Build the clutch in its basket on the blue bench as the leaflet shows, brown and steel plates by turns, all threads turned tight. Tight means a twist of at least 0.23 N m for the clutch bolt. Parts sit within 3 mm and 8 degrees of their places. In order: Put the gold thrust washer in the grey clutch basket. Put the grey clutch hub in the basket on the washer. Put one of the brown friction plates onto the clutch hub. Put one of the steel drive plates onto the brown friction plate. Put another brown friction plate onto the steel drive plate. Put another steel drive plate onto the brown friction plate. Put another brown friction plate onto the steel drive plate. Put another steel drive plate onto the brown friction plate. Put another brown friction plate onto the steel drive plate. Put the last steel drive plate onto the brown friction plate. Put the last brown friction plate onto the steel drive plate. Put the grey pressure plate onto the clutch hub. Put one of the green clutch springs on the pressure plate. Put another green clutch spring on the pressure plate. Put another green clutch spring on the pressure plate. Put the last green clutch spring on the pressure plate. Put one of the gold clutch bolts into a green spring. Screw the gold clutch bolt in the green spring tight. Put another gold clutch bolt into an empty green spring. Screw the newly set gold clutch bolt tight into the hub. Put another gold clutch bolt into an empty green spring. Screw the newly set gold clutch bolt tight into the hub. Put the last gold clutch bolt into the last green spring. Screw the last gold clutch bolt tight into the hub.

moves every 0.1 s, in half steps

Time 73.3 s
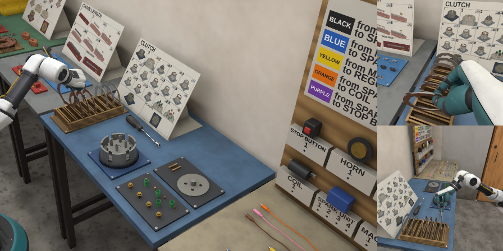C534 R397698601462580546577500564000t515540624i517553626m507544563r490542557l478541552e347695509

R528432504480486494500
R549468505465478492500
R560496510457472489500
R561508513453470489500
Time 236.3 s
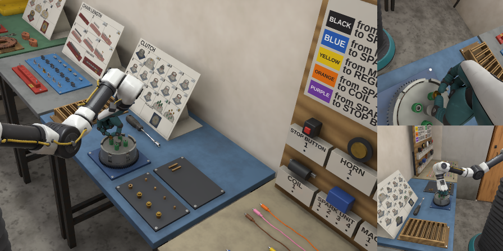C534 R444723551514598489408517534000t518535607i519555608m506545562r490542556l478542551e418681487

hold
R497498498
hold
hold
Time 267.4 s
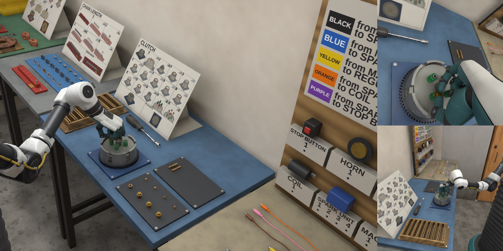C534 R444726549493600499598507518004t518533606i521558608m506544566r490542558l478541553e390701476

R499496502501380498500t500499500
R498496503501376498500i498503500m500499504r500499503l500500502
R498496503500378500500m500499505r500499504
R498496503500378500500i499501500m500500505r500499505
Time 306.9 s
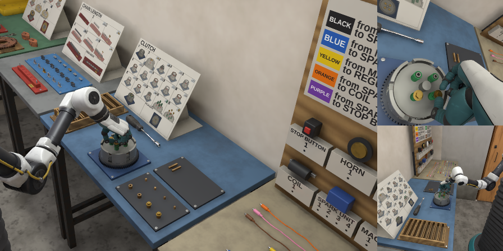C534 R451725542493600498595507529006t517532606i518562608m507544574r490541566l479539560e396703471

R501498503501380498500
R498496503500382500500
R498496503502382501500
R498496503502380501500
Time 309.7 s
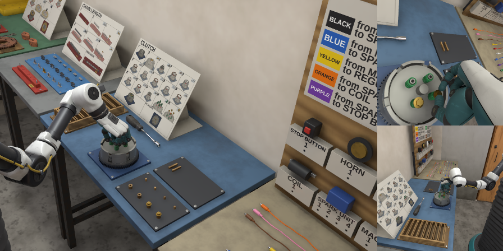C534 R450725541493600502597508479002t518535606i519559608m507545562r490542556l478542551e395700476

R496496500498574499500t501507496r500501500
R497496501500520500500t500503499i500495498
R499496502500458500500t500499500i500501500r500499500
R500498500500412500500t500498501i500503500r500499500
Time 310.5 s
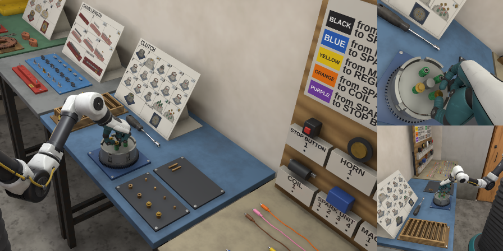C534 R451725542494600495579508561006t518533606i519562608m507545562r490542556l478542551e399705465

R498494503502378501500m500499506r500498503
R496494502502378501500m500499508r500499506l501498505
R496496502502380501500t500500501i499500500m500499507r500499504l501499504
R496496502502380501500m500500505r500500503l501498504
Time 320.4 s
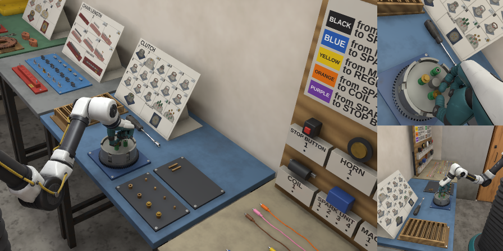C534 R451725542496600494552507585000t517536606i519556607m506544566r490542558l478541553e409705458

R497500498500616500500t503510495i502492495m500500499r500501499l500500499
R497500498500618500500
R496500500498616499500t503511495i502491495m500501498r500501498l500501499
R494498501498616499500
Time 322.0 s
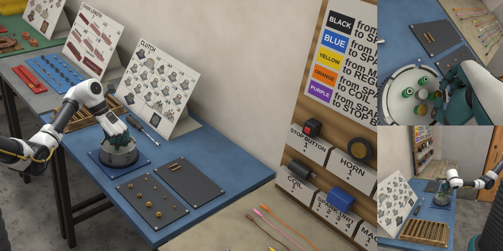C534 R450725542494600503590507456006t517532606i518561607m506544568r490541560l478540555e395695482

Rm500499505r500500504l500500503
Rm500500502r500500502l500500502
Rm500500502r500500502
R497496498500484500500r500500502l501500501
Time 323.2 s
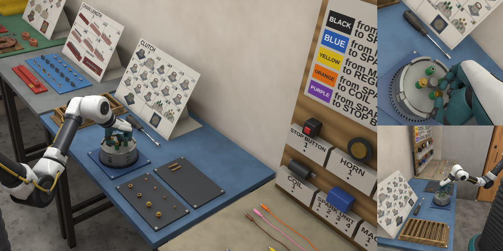C534 R451725542496600494559508581006t517532606i518562608m506544574r490540566l478539560e406705459

R498496503502380501500
R496496502502382501500
R494496501502382501500
R494496501501386503500t500505500i500495500
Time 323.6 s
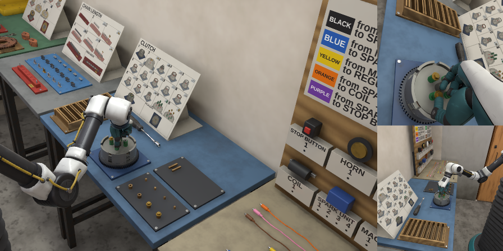C534 R451725543503600493476508597006t517532606i518562608m506544574r490540566l478539560e423699456

R496496500501388503500
R496494500501390503500t500502500i500495500
R494498498499400502500t500501499i500499499
R493496500500422500500t501502498i501498498m500500498r500500498l501501498
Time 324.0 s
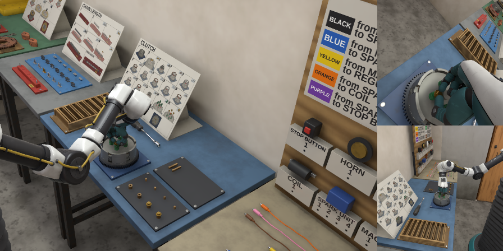C534 R450725543506600496415507552001t517535606i518557608m506544574r490540566l478539560e427688471

R496496500500470500500t501503498i501497498m500500497r500500497
R498496499500518500500m500500497l501500497
R500498496500566500500i500498500m500500498r500501498l500500498
R500498496500596500500t500504499m500500498r500501498
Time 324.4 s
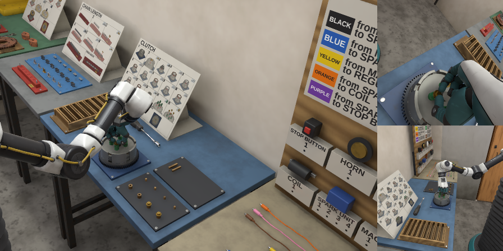C534 R451725543506600496418507557000t518535606i519556607m507544571r490540563l479539557e427689469

R500498496500612500500t500505498i500496499m500500498r500501498l500501498
R499498497500616500500t501506498i501495498m500500498
R499498497500618500500t502507497i501494497m500500498r500500498
R499500497500616500500m500500498l500500499
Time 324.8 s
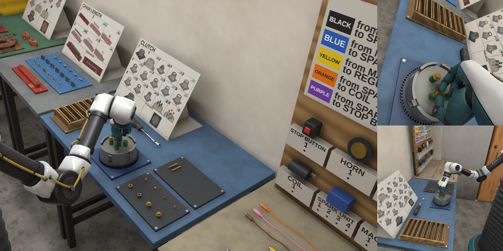C534 R451725543500600493486507599000t517535606i519557607m507544568r490541561l479540555e422699456

R498500496501616498500t502508496i501493496m500500498r500501498l500500498
R498498496501616498500i501492496
R497498498498618499500
R497498498498618499500t501509495i502491495m500501498r500500498l500501499
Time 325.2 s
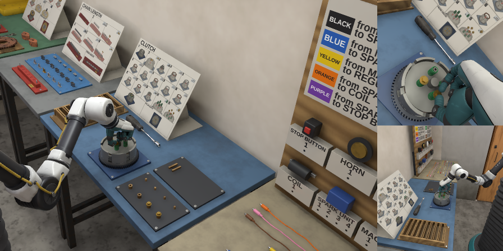C534 R451725542494600495564508577000t518536606i519556607m507544566r490542559l478540553e406705460

R495498497498618499500
R495498497498618499500t501511495i502490495m500501498r500501498l500501499
R494498498498616499500
R494498498499612497500
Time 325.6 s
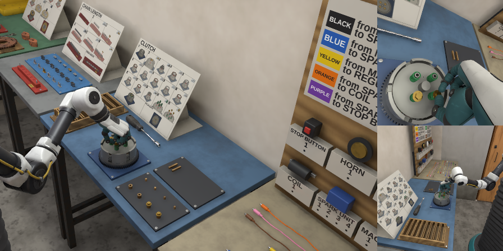C534 R450725542492600500600508504000t518536606i519556607m507545564r490543557l478542552e395702473

R496498500499592497500
R496498500498556499500t501508496i501493496m500500499l500500499
R497500501498496499500t500502499i500498499m500500499l500500499
R499500502500438500500t500499500i500501500m500500501l500500501
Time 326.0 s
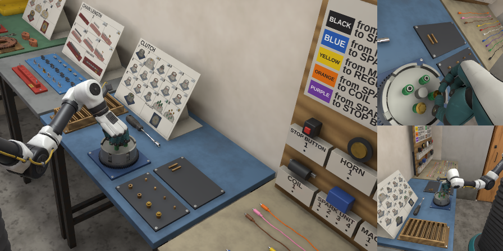C534 R450725542493600502594507467000t517536606i519557608m507545563r490543556l478542551e395697480

R502500501500402500500t500496501i500504500m500500501l500500501
R502498501500386500500t500495502
R502496501501380498500t500496501
R499496502503380499500t500498499
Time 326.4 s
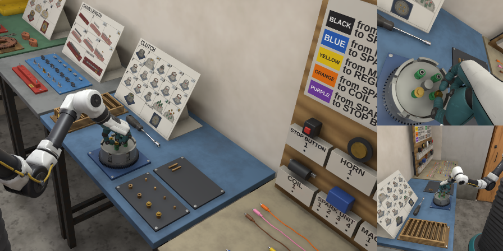C534 R451725542493600496590508542006t517532608i519560607m507545564r490543556l478542552e398705467

R498496503503380499500t500500499i499501500m500499503r500499502l501499502
R498494503503380499500t500501499m500499505r500498504l501499503
R498494503503378499500i500501500m500500506r500497504l501498505
R496494502502380501500i500501500m500500505r500499506
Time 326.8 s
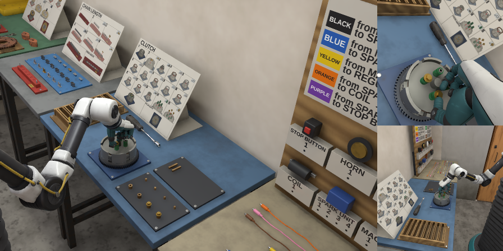C534 R451726543498600492526508596006t517532606i518561608m507544569r490541560l478540555e414704456

R496494502502382501500m500500502l500499504
R496494502502386501500t500505500i500495500m500499504r500500504
R496494502502386501500i500495500
R494494501501386503500i501495500l501500501
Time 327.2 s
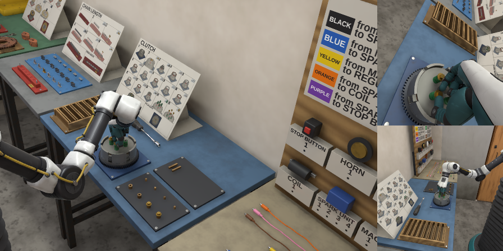C534 R451725543505600494446508584002t518534607i518559608m507543574r490540565l478539559e426694461

R494496498501394503500t500500499i500498498
R492500495499412502500t500503497i501494496m500500498r500500498l501500499
R495496497500456500500t501504498m500500497r500500497l500500497
R497496498500504500500t500502499i500498499m500500497
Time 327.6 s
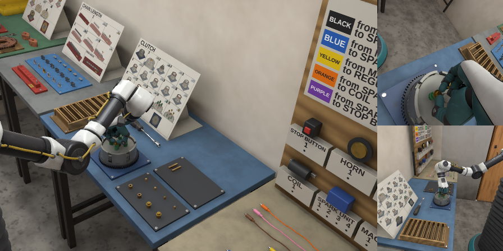C534 R450725544506600497408507539000t517535605i519556607m507543572r490540564l479539558e426686475

R499498497500554500500t500503499i500498500m500500497r500500497l500500498
R499498497500590500500t501504498i501497499m500500497l500501498
R500498496500608500500t502505498i501496499m500500497r500501498
R499498497500614500500t502506497i501495498m500500497r500501498l500501498
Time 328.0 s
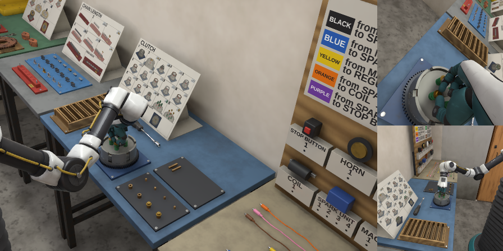C534 R451725543504600494442507581000t517535606i519557607m507543569r490540561l479540555e427694462

R499498497500616500500t502507497l500501498
R498498499500618500500i501494497m500501498r499501498
R498498499501618498500t502508496i501493497
R498498496501618498500t502509496m500501499l500500499
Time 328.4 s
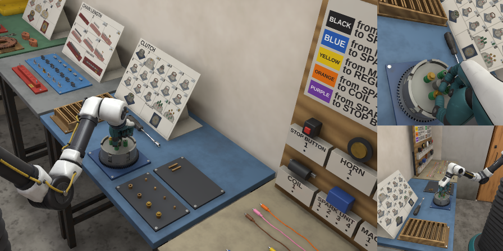C534 R451725543498600493521508597000t517535606i519557607m507544566r490542559l478541553e416703456

R497498498501616498500
R497498498498618499500t502510495i501491496m500500498r500501498l500500499
R497500498498618499500
R497500498498618499500t503511494i502491495r500501498l500501499
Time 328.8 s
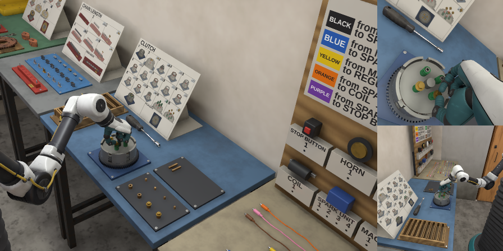C534 R451725542493600497587508549000t517535606i519556608m507545564r490542557l478541552e399705465

R494500498498616499500
R494500498498616499500
R494498501498598499500
R494498501498574499500t501510495i501492496m500500499l500500499
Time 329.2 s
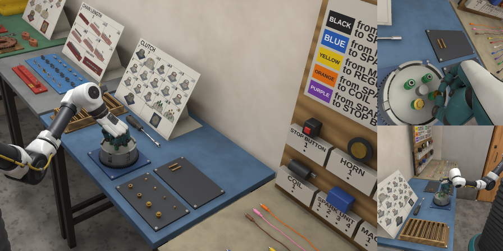C534 R450725541492600502596508473000t517535606i519556607m507545564r490543556l478542552e395698478

R497498501498544499500t501504498i501497498l500500499
Rt500499500i500501500m500500501l500500501
Rt501497500i500503500m500500501l500500501
Rt500496500i499504500
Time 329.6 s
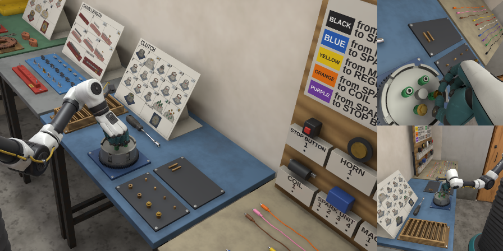C534 R450725542493600503589507455002t517534606i519558607m507544564r490543556l477542552e395695482

hold
Rt500499500i500502500m500500501r500499502l501499501
Rm500499505r500500503l500500501
Ri500501500m500500506r500499504l501498503
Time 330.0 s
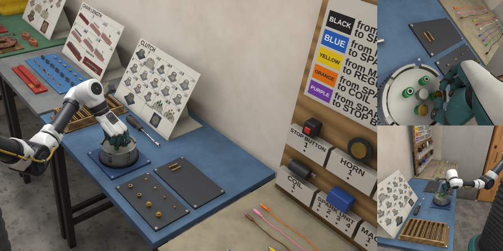C534 R450725542493600503589507455006t517531606i519561607m507544566r490542558l478541553e395695482

Rm499500506r500497504l501499503
Rm499500505r500497504l501498505
Rr500498503
R498496499501474498500m500500502r500500502
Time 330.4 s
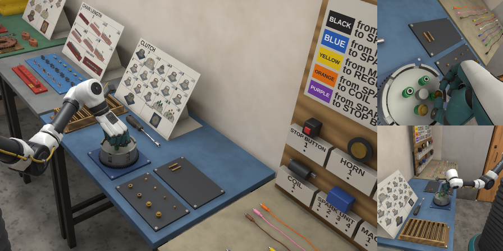C534 R450725542493600503589507455006t517532606i518562607m506544573r490539563l478539558e395695482

R498496499501442498500i499500500r500500502l500500502
R498496499500414500500m500500501
R500496500500400500500r500501501
R502496501501394498500r500501501
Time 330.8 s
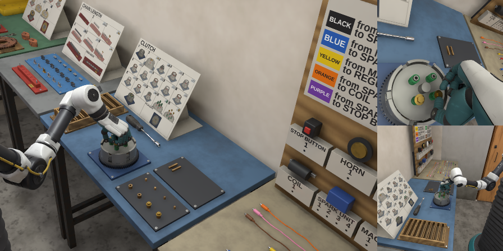C534 R450725542492600499599508509006t517532606i518562607m506544574r490539565l478539559e395702472

R502498501501392498500l501500500
R499496502501390498500
R499496502502390501500
R498496503502392501500
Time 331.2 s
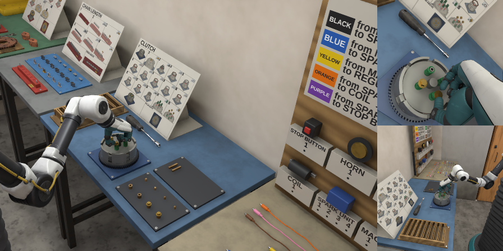C534 R451725542496600494563507577006t517532606i518562607m506543574r490540566l479539559e405706460

R496496502500392500500t500503500i500497500
R494498501500392500500t500504500i500496500
R496496502501394503500t500504500i500495500
R497496501501402503500t500498500i500495500
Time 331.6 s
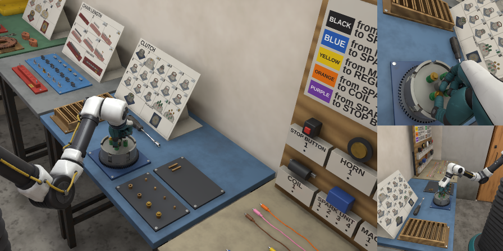C534 R451725543502600493490507599002t517534606i518559608m506543574r490540566l479539559e420700456

R499496502501418503500i501495500
R499498502502456501500i501495500
R498496499502500501500t501500500i500499499
R498496496499546502500t501505498i501497497m500500499r500500499l500500499
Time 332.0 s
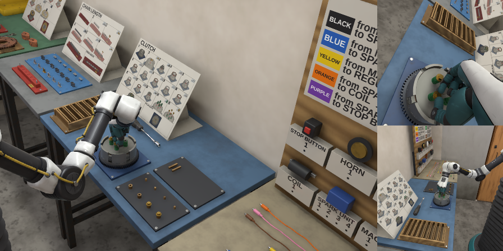C534 R451725544503600494458506591002t517532606i519554608m506544574r490540566l479539559e425696458

R500496493499582502500t501509496i501493495m500500497r500500497l500500497
R499498494500600500500t501510495i502491494
R498498496500604500500m500500497r500500497l501500497
R498498496500604500500t501510495i502489494m500500497r500500497l501501498
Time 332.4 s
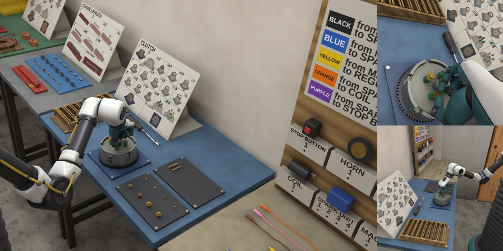C534 R451725543498600494522507597000t518534606i522555608m506544571r490540563l479539556e416703455

R496498495498604499500m500500497l501501498
R495498497498606499500m500500497r500500497l500500498
R495498497498606499500
R495498497498606499500m500500497r500501497l500500498
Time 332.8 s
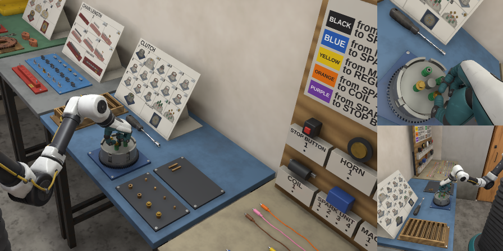C534 R451725542494600497583507556000t518535606i519555608m506544567r490540559l479540554e400705464

R495498497498608499500
R492498497498606499500m500500497l500501498
R492498497498604499500
R494498498498588499500m500501498r500501499l500501499
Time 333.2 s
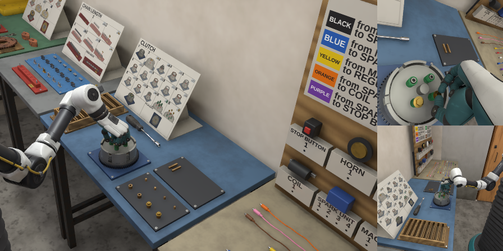C534 R451725542493600502598507483000t518535606i519555608m506544564r490541557l478541552e394700476

R494498498500566500500t501509496i502490495
R496498500499510502500t500504498i501496498m500501500
R499498502499450502500t500499500i500501500m500499501r500499501l500499500
R499500502500408500500t500497500i499503500
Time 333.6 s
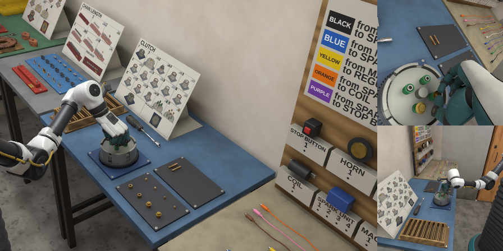C534 R450725542493600502596507473000t518534606i519555608m506545563r490541557l478541551e395698478

R499498502500388500500t500495500i499505500
R499498502498380499500
R499498502501378498500t500500501i499504500m500500501r500500501l500500501
R499496502503380499500t500502500m500500503r500500502
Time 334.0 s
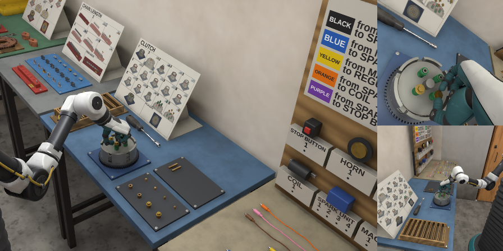C534 R451726542494600496589507544007t518530606i518560608m506544564r490540558l478540551e400705464

R498494503502380501500m500500506r500499503l501500502
R498496503500378500500m500500506r499501504l501500504
R496496502500380500500m500500506r500500504l501499503
R496496502502382501500m500500502r500500504
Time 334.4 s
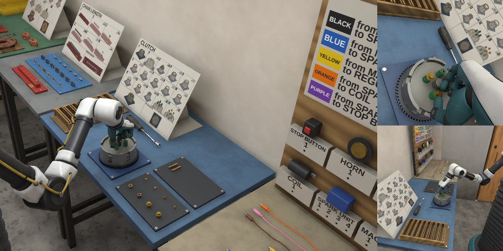C534 R451726543500600492512508599006t518532606i518562608m506543571r490541562l479540555e417702455

R496496502501384503500t499502500i500497500m500500503r500500504l500499504
R496496502501384503500t500505500i501495500
R494494501501384503500i501495500
R493494500501394503500t500499500i500499499
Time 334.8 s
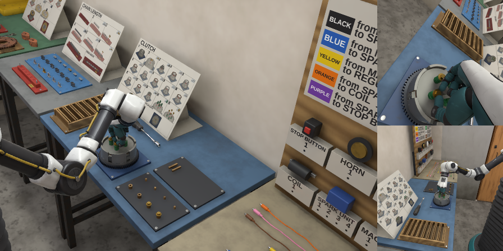C534 R451725544506600495434507575001t518536606i518560609m506543574r490541566l478539559e427692464

R489498495499404502500t500501498i501496496m500500499r500500499l500501499
R492498495500440500500t500506496i501492495m500500497r500500497l501501497
R495494497500488500500t501505498i501495498
R499496497498538499500t500503499i500498500m500500497r500500497l501500498
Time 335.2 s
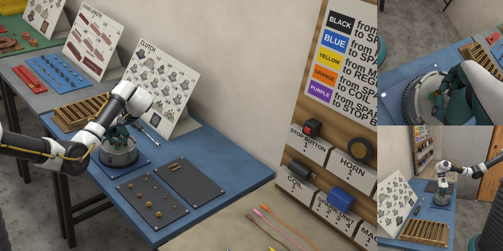C534 R450725544506600498409507541000t518535606i519556606m506543571r490541564l479540557e426686473

R502498497498580499500i500497499m500500497r500500497l500500498
R502498497500606500500t501505498i501496499
R500498496502616501500t501506497i501495498m500501498r500501498l500501498
R499498497502618501500t501507497i501494497m500501498r500501498
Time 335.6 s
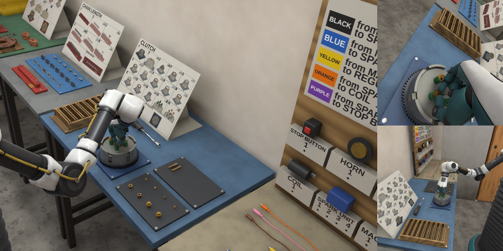C534 R451725543503600494455507589000t517535606i519556607m506543568r490541561l479540555e426696459

R498500499500616500500t501508497i501493497m500501498
R497500498500616500500m500500498r500501498l500500499
R498498496500618500500t502509496i502492496
R498500496500618500500t502510495m500500498r500501498l500501499
